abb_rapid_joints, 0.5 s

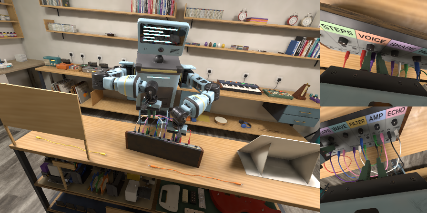R joints 114 24 -92 103 106 -88 -82, 408 -52 212, -15 6 -99, -34 -94 -1, 19. L joints 109 19 -105 79 101 -85 -141, 506 102 108, -16 7 -99, -33 -94 -1, 16. Torso joints 476. Base. Camera 1209 -111 719, -87 12 -47, 9 99 8
T_ROB_R: MoveAbsJ [114.3,23.9,-92.0,102.7,106.2,-87.8,-81.7], vmax, fine, tool0;
T_ROB_R: g_MoveTo 18.6;
T_ROB_L: MoveAbsJ [109.0,18.7,-104.6,79.0,100.5,-84.6,-140.8], vmax, fine, tool0;
T_ROB_L: g_MoveTo 16.0;
Set_torso [476.4];
Set_base [0.0,0.0,0.0];

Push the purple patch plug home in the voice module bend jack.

T_ROB_R: MoveAbsJ [114.2,23.9,-92.0,102.6,106.1,-87.8,-81.8], vmax, fine, tool0;
T_ROB_L: MoveAbsJ [110.9,22.1,-103.7,85.6,101.0,-85.8,-137.6], vmax, fine, tool0;
T_ROB_L: g_MoveTo 16.1;
Set_base [0.0,0.1,0.0];
